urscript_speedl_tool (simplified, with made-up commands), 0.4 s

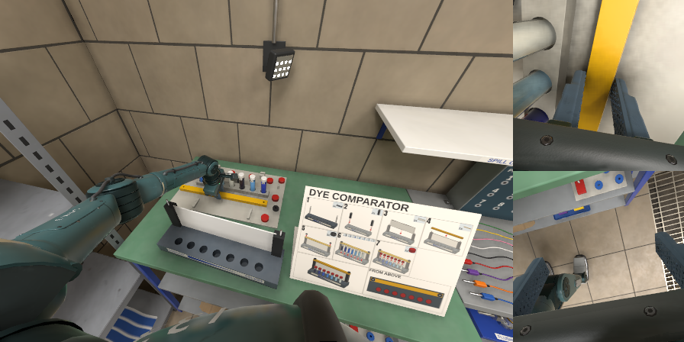R 400 575 -15, 8 94 32, 96 1 -28, 110. L -162 609 569, 5 96 26, -24 27 -93, 27. Base. Head 15 40. Camera 1439, 0 64 76, 100 0 0

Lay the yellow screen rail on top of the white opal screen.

right: speedl(in_tool([0.000, 0.000, 0.000, 0.00, 0.00, 0.00]), a=5)
right: rq_move(0)
left: speedl(in_tool([0.006, -0.003, -0.033, 0.00, 0.00, 0.00]), a=5)
left: rq_move(255)
set_base([0.000, 0.000, 0.000])
set_head([0.00, 0.00])
